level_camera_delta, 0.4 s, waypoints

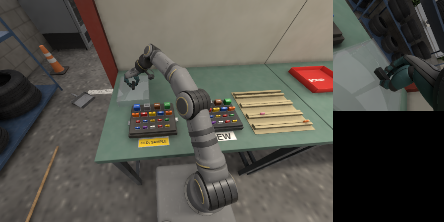R -186 448 542, -12 98 16, -99 -10 -14, 13, tips 13 24 104, 20 49 106, 5 51 105. Base. Camera 505, 0 78 62, 100 0 0

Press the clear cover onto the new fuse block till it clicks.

R500479500500500500487t502521493i498490496m499489496 B500500500
